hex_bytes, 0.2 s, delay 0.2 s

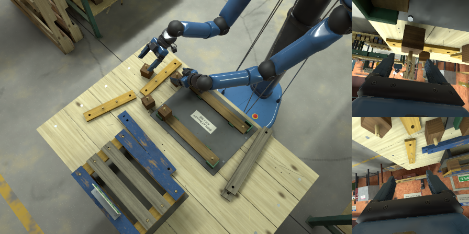R -150 1119 768, -67 61 -42, 53 -1 -85, 81. L 16 1234 767, -53 62 58, -74 -1 -67, 81. Base. Camera 1328, 0 92 39, 100 0 0

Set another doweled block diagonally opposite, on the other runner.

8008008008008008002257E87FF88C80C800808232800800800
